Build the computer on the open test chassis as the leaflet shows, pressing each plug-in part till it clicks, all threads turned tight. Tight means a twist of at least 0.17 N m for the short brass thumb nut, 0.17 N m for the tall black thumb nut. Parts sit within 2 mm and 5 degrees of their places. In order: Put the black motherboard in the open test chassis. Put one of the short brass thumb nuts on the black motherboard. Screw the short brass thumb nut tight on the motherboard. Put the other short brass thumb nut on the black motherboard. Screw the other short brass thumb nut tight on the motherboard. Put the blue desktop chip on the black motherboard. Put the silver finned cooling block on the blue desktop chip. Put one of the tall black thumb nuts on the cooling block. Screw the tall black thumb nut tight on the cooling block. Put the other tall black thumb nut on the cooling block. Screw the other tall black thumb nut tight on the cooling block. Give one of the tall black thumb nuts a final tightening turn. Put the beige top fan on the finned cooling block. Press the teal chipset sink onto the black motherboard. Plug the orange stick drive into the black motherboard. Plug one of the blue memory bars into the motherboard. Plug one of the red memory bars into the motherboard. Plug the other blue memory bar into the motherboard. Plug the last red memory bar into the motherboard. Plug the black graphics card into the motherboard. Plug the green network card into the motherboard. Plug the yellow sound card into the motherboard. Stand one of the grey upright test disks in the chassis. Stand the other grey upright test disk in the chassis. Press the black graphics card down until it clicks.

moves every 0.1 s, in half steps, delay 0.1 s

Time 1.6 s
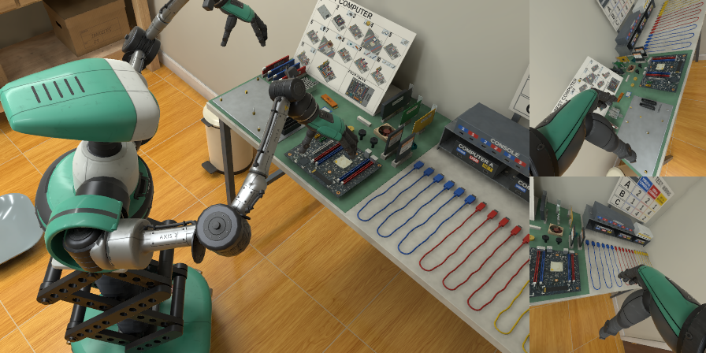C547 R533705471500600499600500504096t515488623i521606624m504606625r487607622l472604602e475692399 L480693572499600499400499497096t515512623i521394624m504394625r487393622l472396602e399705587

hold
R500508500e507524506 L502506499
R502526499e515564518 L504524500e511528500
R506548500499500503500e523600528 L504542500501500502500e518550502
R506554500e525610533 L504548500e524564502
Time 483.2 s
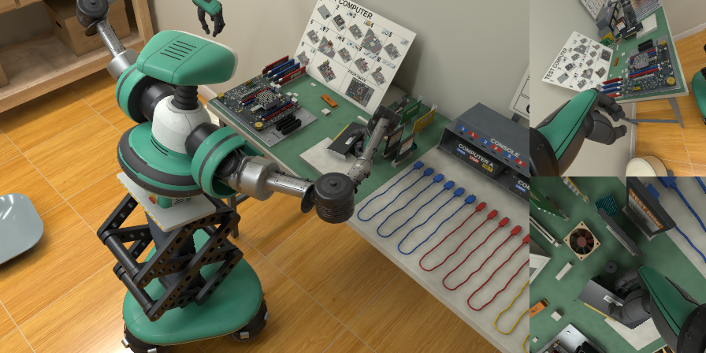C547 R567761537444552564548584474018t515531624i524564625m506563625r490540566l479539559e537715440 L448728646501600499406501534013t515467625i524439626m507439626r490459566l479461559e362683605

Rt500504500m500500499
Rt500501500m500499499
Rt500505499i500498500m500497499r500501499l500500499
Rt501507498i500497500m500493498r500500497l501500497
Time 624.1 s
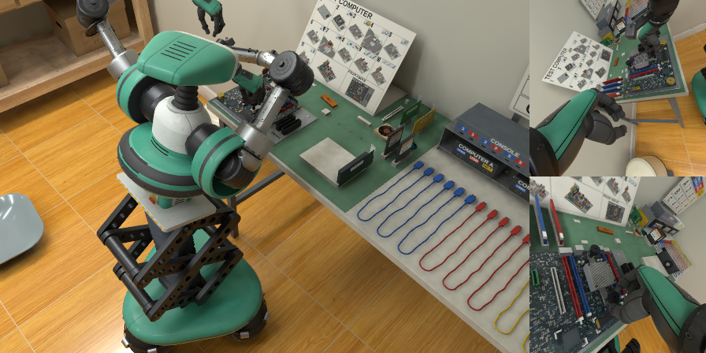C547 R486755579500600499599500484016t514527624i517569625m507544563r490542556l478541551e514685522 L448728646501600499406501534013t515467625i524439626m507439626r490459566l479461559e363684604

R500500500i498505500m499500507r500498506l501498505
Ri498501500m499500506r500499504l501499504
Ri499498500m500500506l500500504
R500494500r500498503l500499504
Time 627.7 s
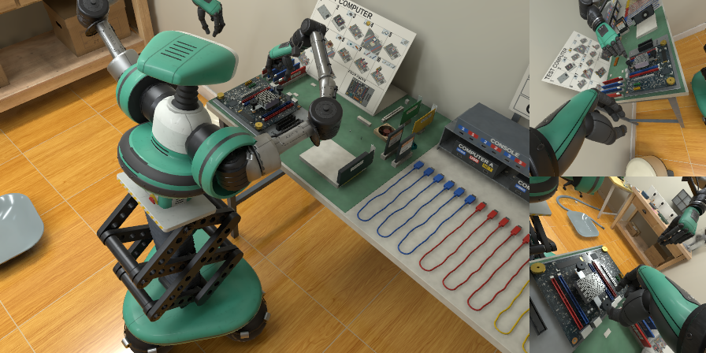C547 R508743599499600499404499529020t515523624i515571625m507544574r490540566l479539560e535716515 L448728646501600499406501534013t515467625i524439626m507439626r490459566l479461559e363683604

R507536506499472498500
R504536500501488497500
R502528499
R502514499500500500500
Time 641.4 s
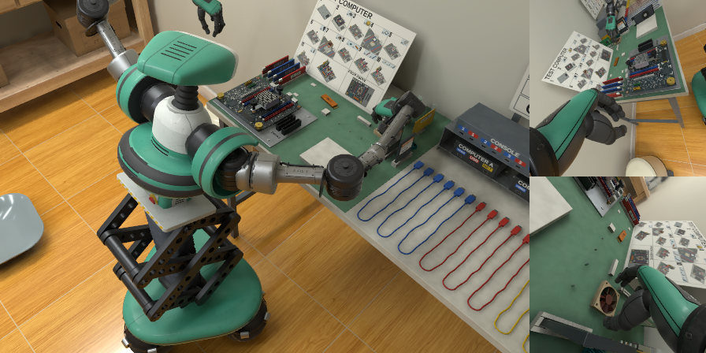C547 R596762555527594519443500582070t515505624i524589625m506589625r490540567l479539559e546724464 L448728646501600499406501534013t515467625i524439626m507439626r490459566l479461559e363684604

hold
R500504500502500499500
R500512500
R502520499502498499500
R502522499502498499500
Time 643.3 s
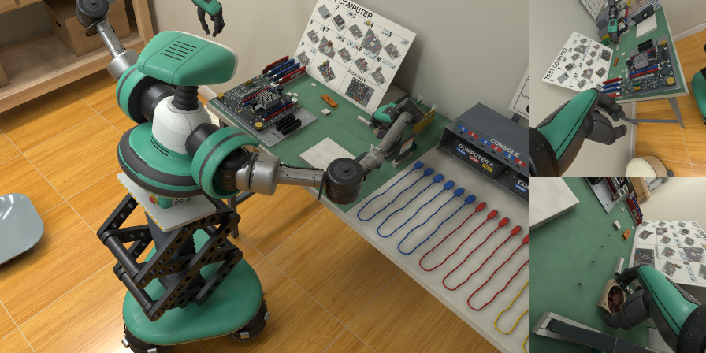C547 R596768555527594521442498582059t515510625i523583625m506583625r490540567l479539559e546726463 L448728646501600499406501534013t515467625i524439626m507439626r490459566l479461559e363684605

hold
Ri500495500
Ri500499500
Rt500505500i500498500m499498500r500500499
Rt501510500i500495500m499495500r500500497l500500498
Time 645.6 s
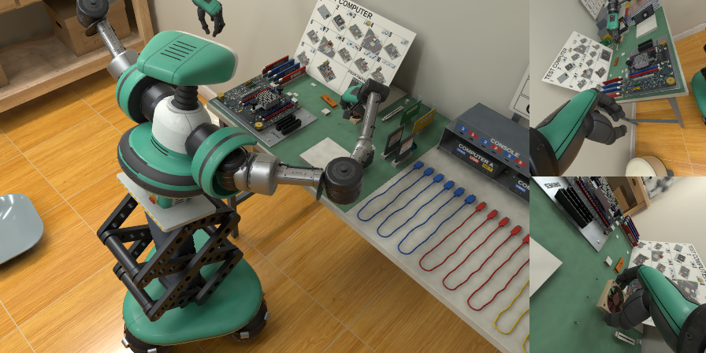C547 R564755566527594522440499580056t515511625i524581625m507581625r490542556l478542551e545720458 L448728646501600499406501534013t515467625i524439626m507439626r490459566l479461559e363683605

R388480538e502480516
R386480539500496500500e502476523
R386480539e503476531
R387478540500496500500e503474542
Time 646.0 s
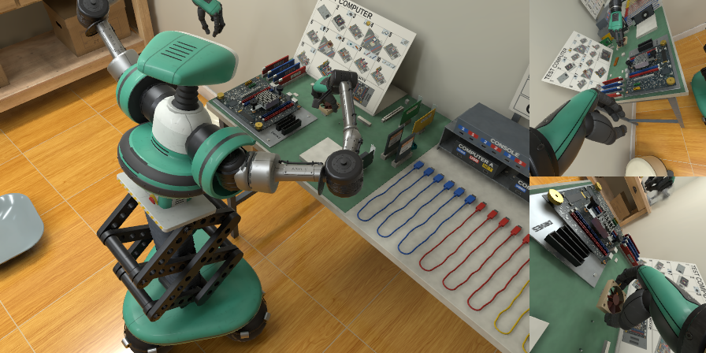C547 R541751574527594522438499579056t515511625i524581625m507581625r490542556l478542551e545716463 L448728646501600499406501534013t515467625i524439626m507439626r490459566l479461559e363683604

R389482540499496503500e503478548
R389480540499496503500e501474553
R388480538500496500500e497468559
R388480538500496500500e492464565
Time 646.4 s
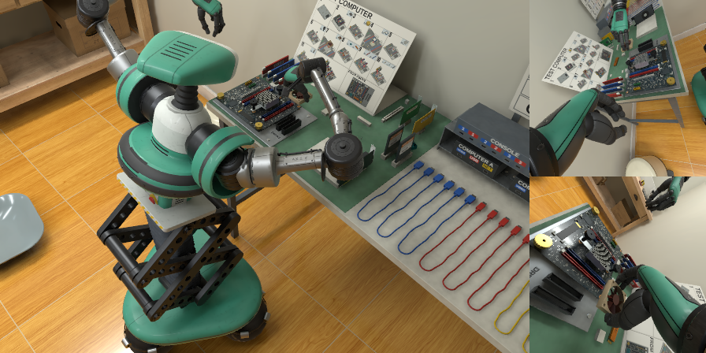C547 R515747583526594522436500577056t515511625i524581625m507581625r490542556l478542551e545710474 L448728646501600499406501534013t515467625i524439626m507439626r490459566l479461559e363683605

R392480536e489468568
R407492531501496502500e488474560
R430506524
R458518514
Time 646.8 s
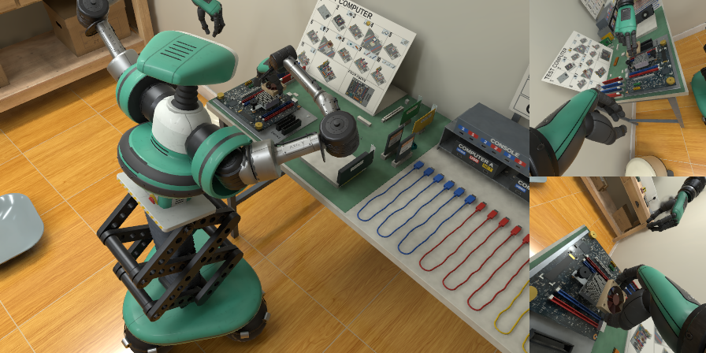C547 R499746589525594522435500576056t515511625i524581625m507581625r490542556l478542551e543704486 L448728646501600499406501534013t515467625i524439626m507439626r490459566l479461559e363683605

R481522505
R496518500
hold
hold
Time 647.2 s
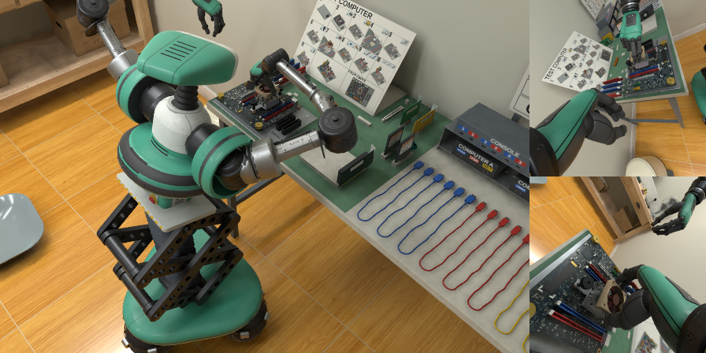C547 R497749589525594522435499576056t515511625i524581625m507581625r490542556l478542551e543705488 L448728646501600499406501534013t515467625i524439626m507439626r490459566l479461559e363683604

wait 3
R500502500
R498508501499500503500
R498512501
R500514500
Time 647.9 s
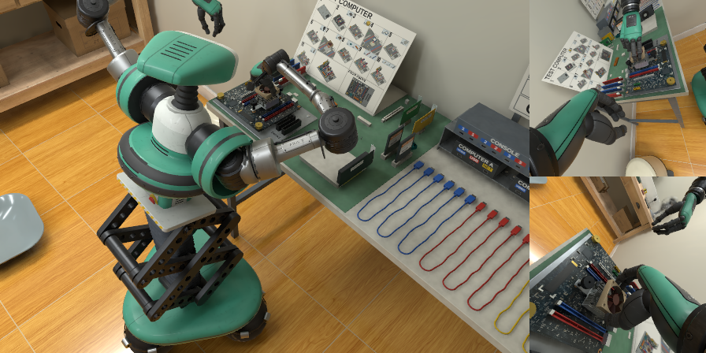C547 R496751589524595522435499576056t515511625i524581625m507581625r490542556l478542551e543706488 L448728646501600499406501534013t515467625i524439626m507439626r490459566l479461559e363683605

R500512500
R500510500
R500508500
R499506498
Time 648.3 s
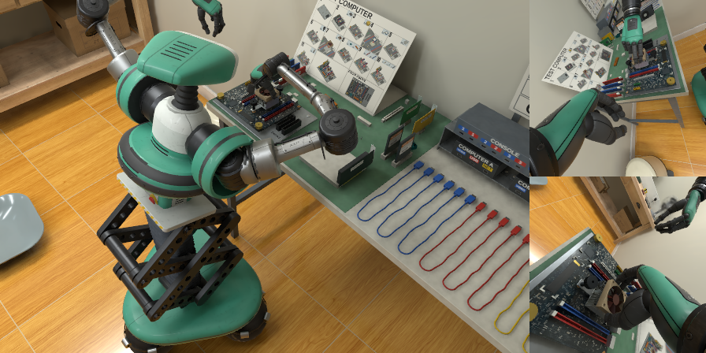C547 R496753590524595522435499576056t515511625i524581625m507581625r490542556l478542551e544707488 L448728646501600499406501534013t515467625i524439626m507439626r490459566l479461559e363683605

R499504498
R500506500
hold
R500504500
hold
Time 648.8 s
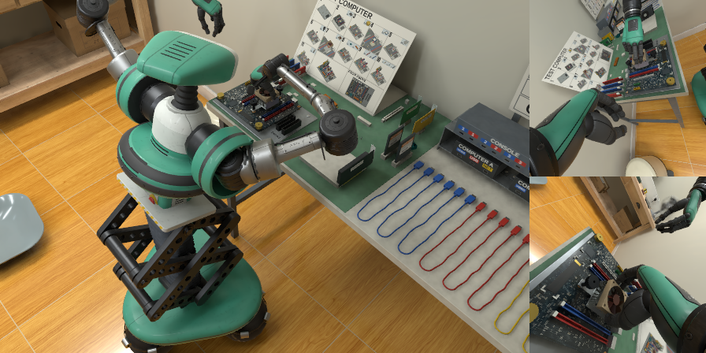C547 R496753589524594522435499576056t514511625i524581625m506581625r490542556l478542551e544707488 L448728646501600499406501534013t515467625i524439626m507439626r490459566l479461559e363683605

hold
R500502500
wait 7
Rt502514499m500494499r500501499
R501504497
hold
R502502499
R503502501
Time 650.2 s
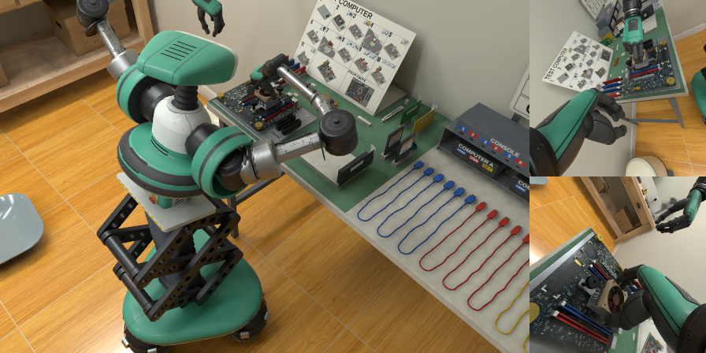C547 R496753589524594522435499576056t514511625i524581625m507581625r490543556l478542551e544707488 L448728646501600499406501534013t515467625i524439626m507439626r490459566l479461559e363683605

hold
R501504502
R499504503
hold
R498502501
hold
R497504499
R499502496
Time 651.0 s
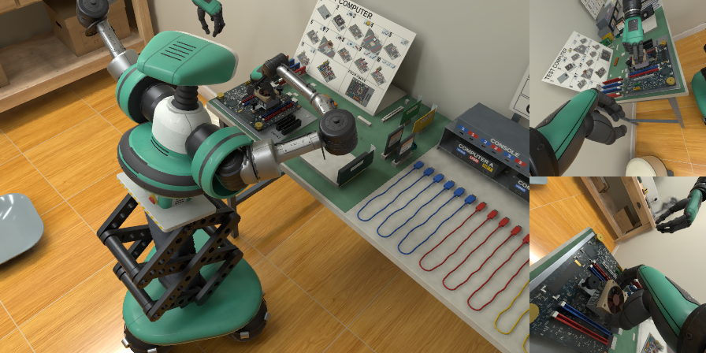C547 R496754589524594522435499576056t514511625i524581626m507581625r490543556l478542551e544707489 L448728646501600499406501534013t515467625i524439626m507439626r490459566l479461559e363683605

R500502496
R504500499
hold
R503502501
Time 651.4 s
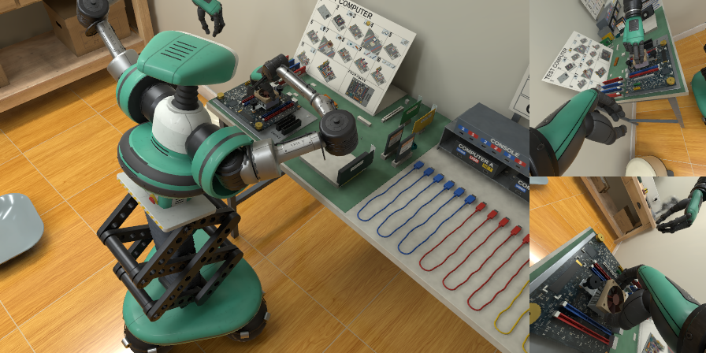C547 R496754589524595522435499576056t515511625i524581626m507581625r490543556l478542551e544708488 L448728646501600499406501534013t515467625i524439626m507439626r490459566l479461559e363683605

R501504502
hold
hold
hold
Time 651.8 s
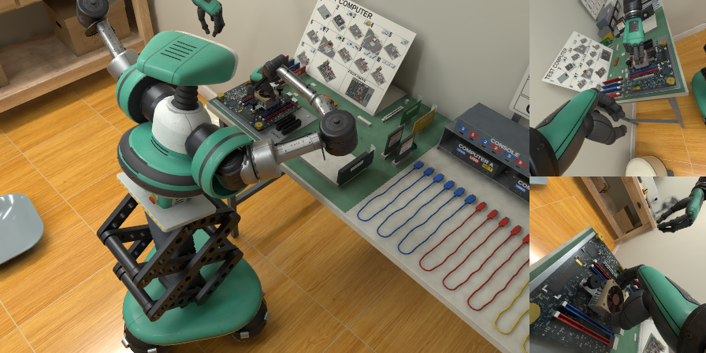C547 R496755589524595522435499576056t516511625i524581626m507581625r490543556l478542551e544708489 L448728646501600499406501534013t515467625i524439626m507439626r490459566l479461559e363683605

R500504500t501523496i498487498m500489498r500500501l500500501
R500510500t502535492i498481497m499484496
R500514500t503536491m499483496
R502518499t503538491i499480497m500482496
R503520501i499480496m500482496r500500499l500500499
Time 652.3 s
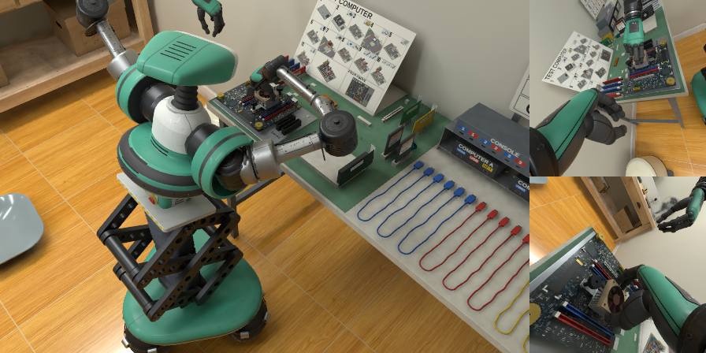C547 R496755589524594523435499576054t515512624i523581625m506581625r490543557l478542552e544708488 L448728645501600499406501534013t515467625i524439626m507439626r490459566l479461559e363683605

R503522501
hold
R503524501496500501500
R503524501
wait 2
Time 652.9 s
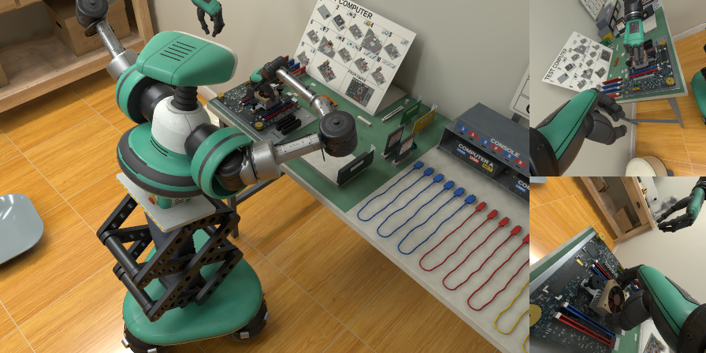C547 R496756589524594523435498576054t514511624i523580625m506580625r490543556l478542551e544709489 L448728645501600499406501534013t515467625i524439626m507439626r490459566l479461559e363683605

hold
R503518501t502520497i500490499m500491498
R503512501t500501500i500499500m500499500
R503510501t500499500i500501500m500501500
Rt500499500i500502500m500502500
R503502501t500499500i500502500m500502500
R502492499t500498500i500502500m500502500
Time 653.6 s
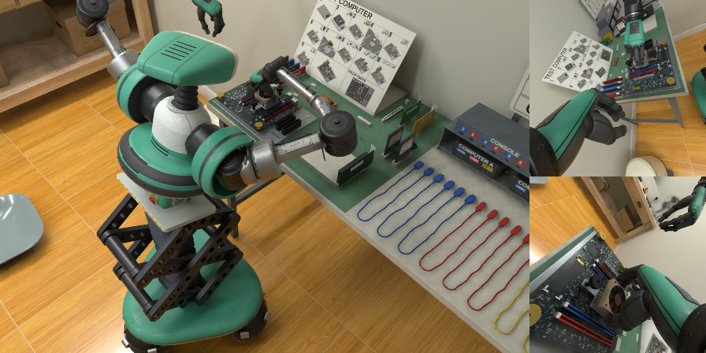C547 R496757590524595522435499576059t514509624i523582625m506582625r490543556l478542551e544709489 L448728646501600499406501534013t515467625i524439626m507439626r490459566l479461559e363684605

R499486498t501493500i500507500m500507500r500499504l501499503
R500482500t501495500
R500472500t501498500i500504500m500504500r500498507l501498506
R500462500l500499503
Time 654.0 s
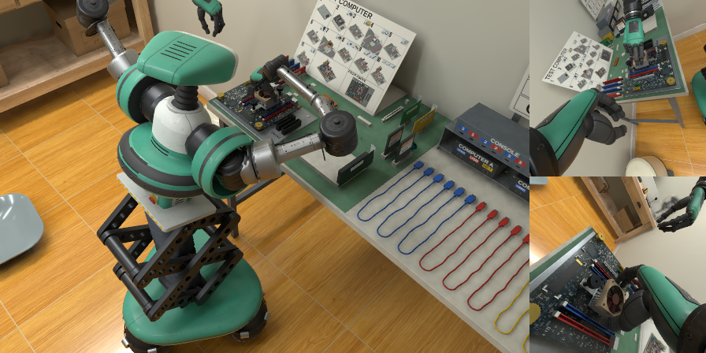C547 R496754590524595522435499576071t514504624i523589625m507589625r490542559l478541553e544708489 L448728646501600499406501534013t515467625i524439626m507439626r490459566l479461559e363683604

R500454500r500500504
R499456498r500500502l500500502
R500466500r500500502
R500480500
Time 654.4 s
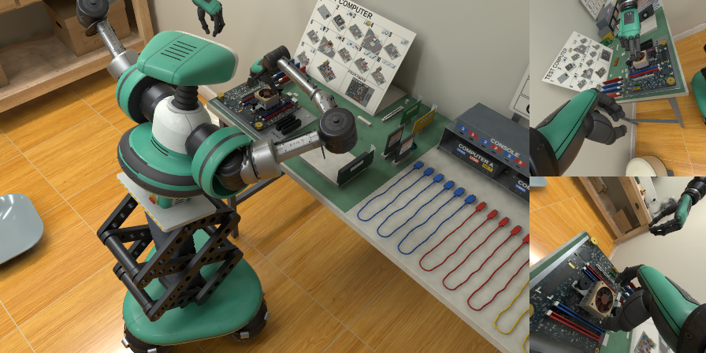C547 R496745589524595522435499576070t515504624i523589625m507589625r490541564l478540557e543705489 L448728646501600499406501534013t515467625i524439626m507439626r490459566l479461559e363683604

R498490501r500500502l500500502
hold
R500500500
Rl501500501
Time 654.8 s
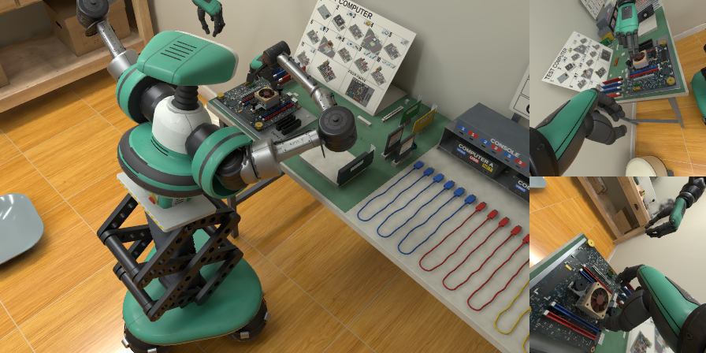C547 R497743590524595522435499576070t515504624i523589625m507589625r490541566l479539560e543705489 L448728646501600499406501534013t515467625i524439626m507439626r490459566l479461559e363683604

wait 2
B500498499
B502492497
B504482494
B506472490
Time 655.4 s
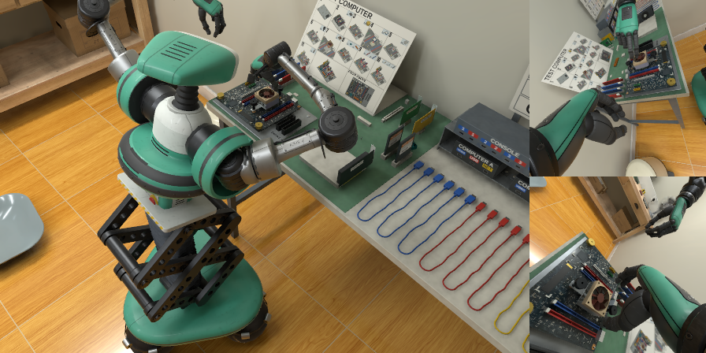C547 R501743586524595521436500577070t515504624i523589625m507589625r490541567l479539560e546705486 L453728643501600499406501535013t515467625i524439626m507439626r490459566l479461559e366683603

B507462486
B509454483
B510447481
B511441478
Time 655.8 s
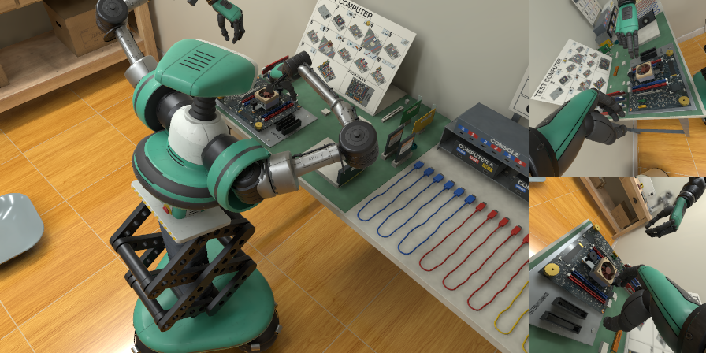C547 R518743572525595520439499579070t515504624i523589625m507589625r490541567l479539560e559705469 L473728630501600499408501539013t515467625i524439626m507439626r490459566l479461559e385683594

B512436476
B513432475
B513429474
B513428473
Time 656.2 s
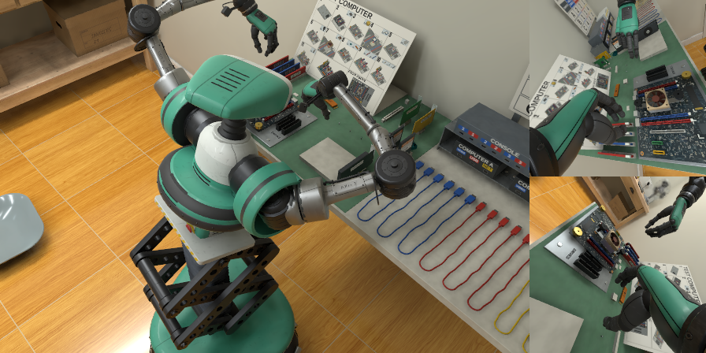C547 R544743547526595518445499583070t515504624i523589625m507589625r490541567l479539560e578705441 L503728608501600499411501546013t515467625i524439626m507439626r490459566l479461559e413683578

B513429474
B513431475
B512435476
B511440477
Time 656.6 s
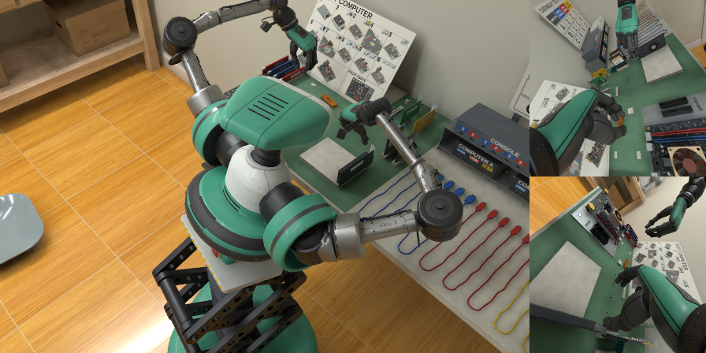C547 R572743516528595516452499588070t515504624i523589625m507589625r490541567l479539560e595705411 L536728580500600499415501553013t515467625i524439626m507439626r490459566l479461559e441683560

B510446480
B509452483
B508461485
B506470489
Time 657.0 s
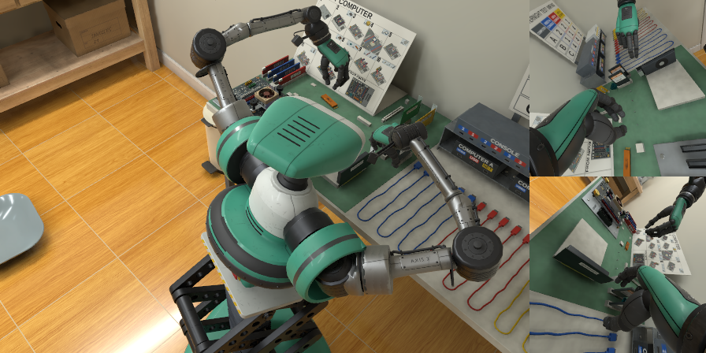C547 R586743498528595515456499590070t515504624i523589625m507589625r490541567l479539560e606705389 L553728564500600499417501556013t515467625i524439626m507439626r490459566l479461559e460683546

B504480492
B502490496
hold
hold
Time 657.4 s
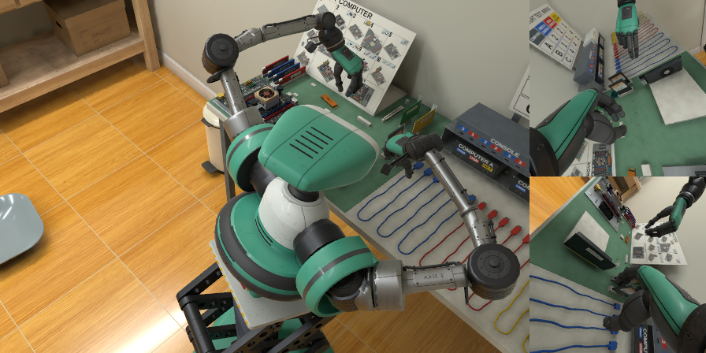C547 R590743492529595515457499590070t515504624i523589625m507589625r490541567l479539560e608705383 L558728559500600499418501558013t515467625i524439626m507439626r490459566l479461559e465683542

hold
hold
Li500500499
Lt500502500i500496500m499501499
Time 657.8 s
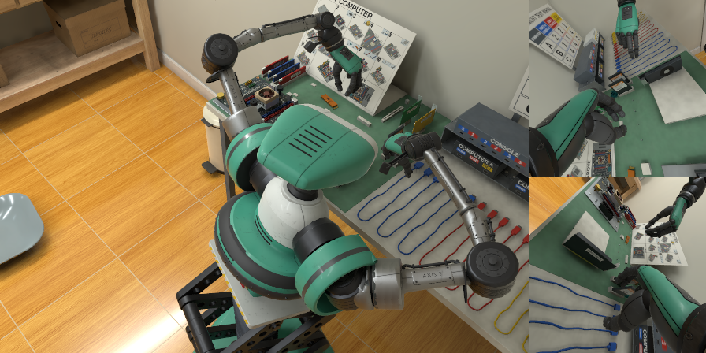C547 R590743492529595515457499590070t515504624i523589625m507589625r490541567l479539560e608705383 L558728559500600499418501558013t515467625i524439626m507439626r490459566l479461559e465683542

Lt499513502i499483503m499510490
Lt499529502i497469502m499518472
Lt500538499i495464498m500515463
Lt501532496i495472495m501505465
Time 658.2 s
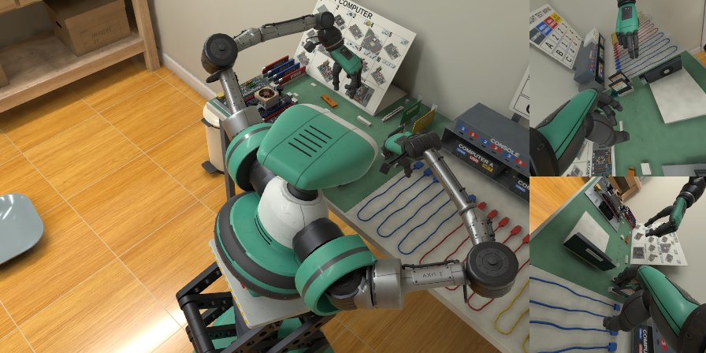C547 R590743493529595515457499590070t515504624i523589625m507589625r490541567l479539560e608705383 L558728559500600499418501557045t514494627i521409628m505457598r490459566l479461559e465683542

Li494485496m501501480
Lm500501491
Lt500503499m500500495
Lt500496501i499501500m500499496
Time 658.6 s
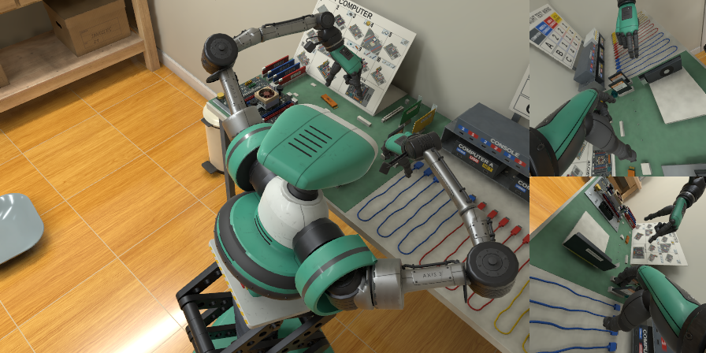C547 R590743493529595515457499590070t515504624i523589625m507589625r490541567l479539560e608705383 L558728559500600499418501557071t515512623i516394624m506458577r490459566l479461559e465683542

R500492500 L500492500t500489502i500506502
R499482498 L500482500t500484501i500511501e501504504
R505466490499502503500 L512472493500504500500t500487500i500515501e511508513
R516456475 L531470486500510500500t500490500i500512500e529508521
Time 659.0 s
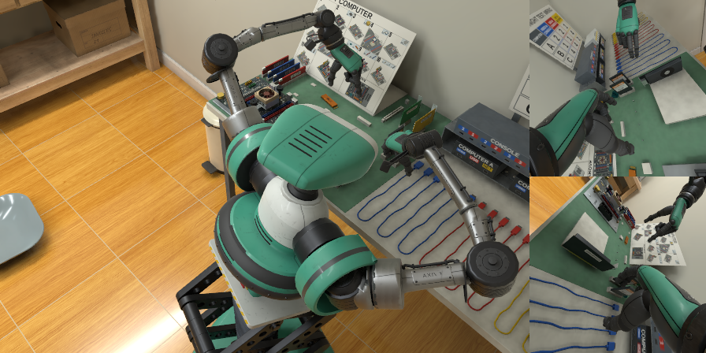C547 R590740492528595514457499590070t515504624i523589625m507589625r490541567l479539560e608704383 L559725559500600499419501558050t516497625i515407626m506456575r490459566l479461559e465684543

R536458448497506508500 L564488476500518500500t500489500i500511500e560514533
R557472419494510513500 L592514465500528500500t500492500i500512500e588520542
R571482400493514515500 L612532458500534500500e611524539
R577484392492514518500 L620536455499536498500t500497500e625522530
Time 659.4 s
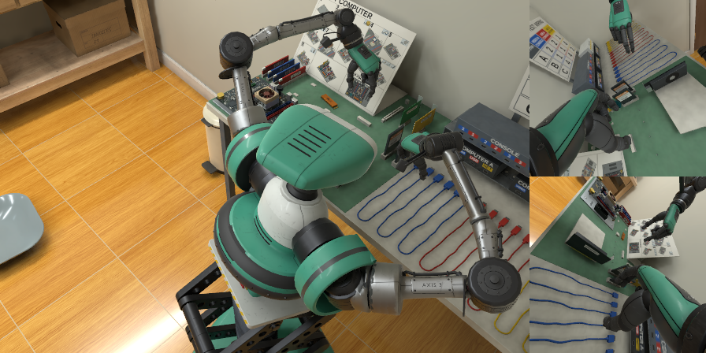C547 R600733477522597510463499593070t515504624i523589625m507589625r490541567l479539560e606706370 L575726553499600499431500572033t516487624i515421625m506456575r490459566l479461559e482687550

R575484388492514518500 L622538454499536498500t500497500e633526518
R574482389492514518500 L621538452499536498500e640534507
R572484390492514518500 L615548454499536498500t500498500i500505500m500500499e638548497
R571486394492514518500 L608560457499534498500t499500500i500501500e628562488
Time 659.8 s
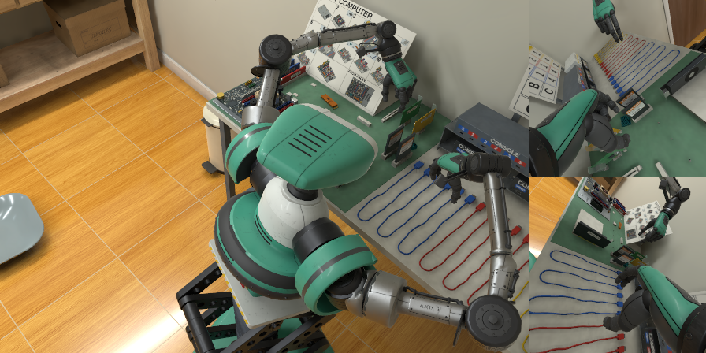C547 R615730455510599504473499596070t515504624i523589625m507589625r490541567l479539560e601711354 L600734543499600499451500587029t515484624i515423625m506456574r490459566l479461559e511694552

R564486408493512515500 L586578468501526497500t500499500e601568490
R553488425494510513500 L559594476501518497500
R535490446495508508500 L532596488499510498500m500500501
R521492464 L513586495
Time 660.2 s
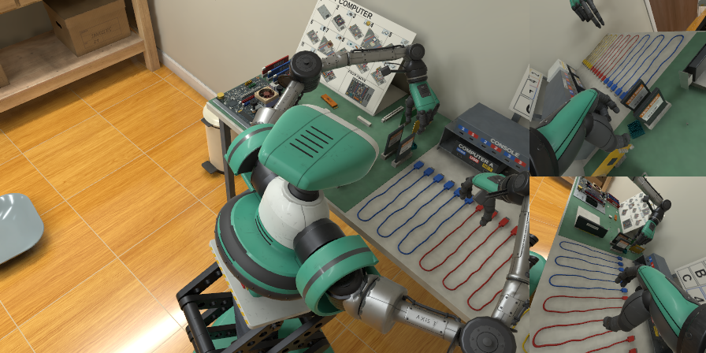C547 R625728439501600500480500598070t515504624i523589625m507589625r490541567l479539560e598714348 L613752538499600499464501593029t515484624i515423625m506456574r490459566l479461559e527706550

R510496481499502503500 L502564499
L498542501501500497500
R501500497 L499520498
L499508498
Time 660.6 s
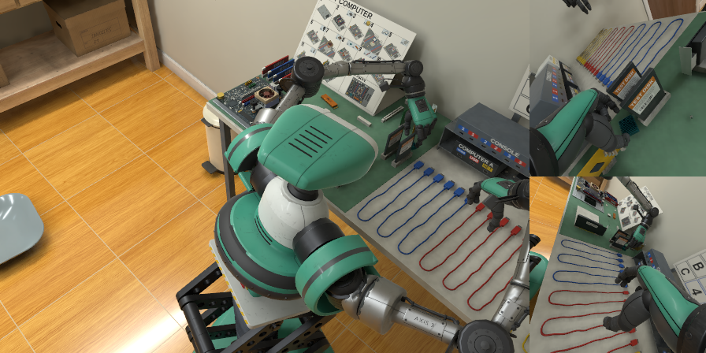C547 R627727436499600500481500598070t515504624i523589625m507589625r490541567l479539560e597714347 L614762538500600499465501594029t515484624i515423625m506457575r490459566l479461559e527709551

hold
hold
hold
L497504503
L496508506
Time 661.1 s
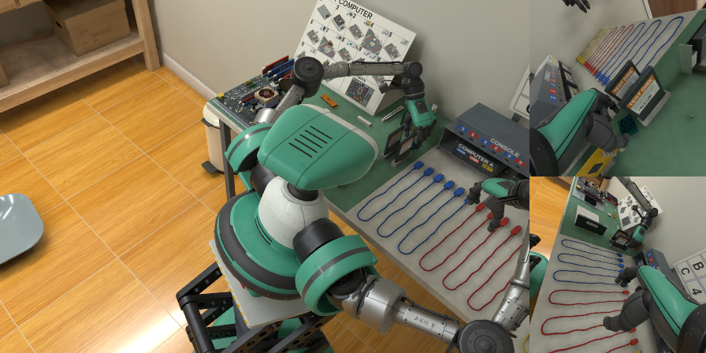C547 R627727436500600500481500598070t515504624i523589625m507589625r490541567l479539560e597714347 L613762538500600499465501594029t515484624i515423625m506457575r490459566l479461559e526709551

L497516508499500503500
L497520508
L497520503
L498516501
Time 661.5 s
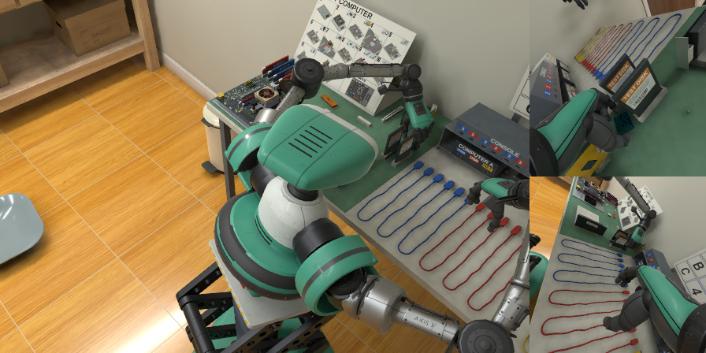C547 R627727436499600500481500598070t515504624i523589625m507589625r490541567l479539560e597714347 L613766539499600498465501594029t515484624i515423625m506456575r490459566l479461559e527711551

hold
L500502500
hold
Lt500495500i500505500
hold
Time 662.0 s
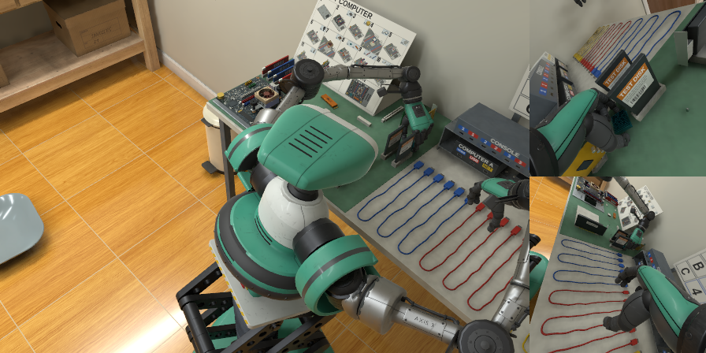C547 R627727436500600500481500598070t515504624i523589625m507589625r490541567l479539560e597714347 L613767539499600498465501594027t515483624i515424625m506457575r490459566l479461559e527712552

Lt500495500i500505500
Lt500496500i500505500
Lt500496500i500505500
Lt500496500i500501500
Lt500497499i500504499m500500499
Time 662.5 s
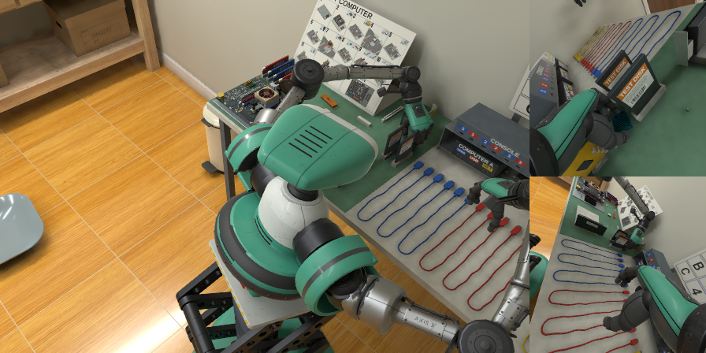C547 R627727436500600500481500598070t515504624i523589625m507589625r490541567l479539560e597714347 L613767539499600499465501594020t515477625i515429626m506457575r490459566l479461559e527712551

Lt500491498i500510498m500500497r500500498l500500498
Lt501487497i502515496r500500497
Lt501486497m500500497l501500497
Lt501485496i502515496m500500497r500500497
Lm500500497r500500497l501499498
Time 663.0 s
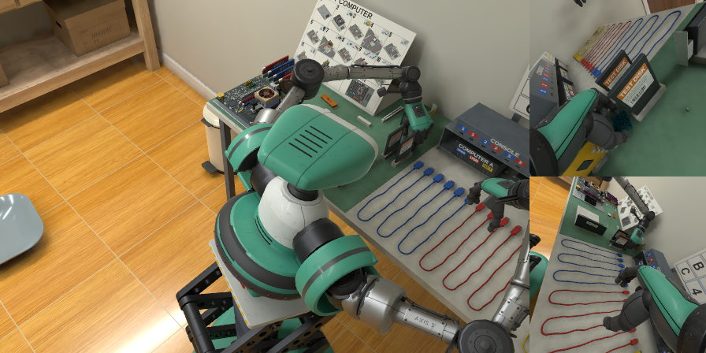C547 R627727436500600500481500598070t515504624i523589625m507589625r490541567l479539560e597714347 L613767539499600499465501594018t515477624i516431625m506456571r490459563l479460557e527712552

Lm500500497l500500498
Lt501485497m500500497r500500497l500500498
hold
L500494500m500500497r500499497l500499498
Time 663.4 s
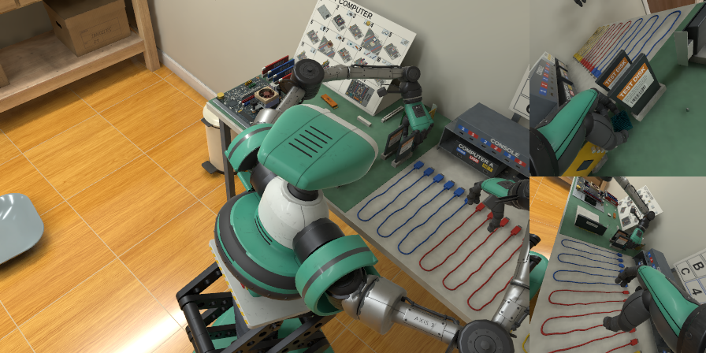C547 R627727436500600500481500598070t515504624i523589625m507589625r490541567l479539560e597714347 L613767539499600499465501594018t515477624i515431625m506456567r490460560l479460554e527712552

L500484500
L499466498i502514497m500500497r499499498l500499498
L499448498
L500426500
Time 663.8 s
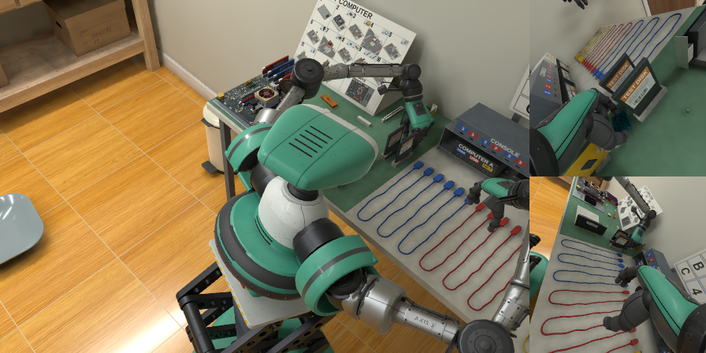C547 R627727436499600500481500598070t515504624i523589625m507589625r490541567l479539560e597714347 L613763539499600498465501594018t515477624i515431625m506456564r490459557l479459552e526709551

L500408500m500499499r500499499l500499499
L499404498
L499416498e508480488
L498438501e510492492
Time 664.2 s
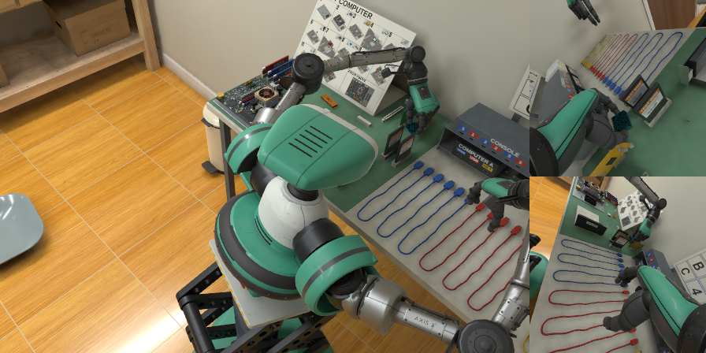C547 R627727436500600500481500598070t515504624i523589625m507589625r490541567l479539560e597714347 L613745539500600499465501594018t515476624i515431625m506455563r490458556l478458551e527704549

L498460501
L500478500
L500488500
hold
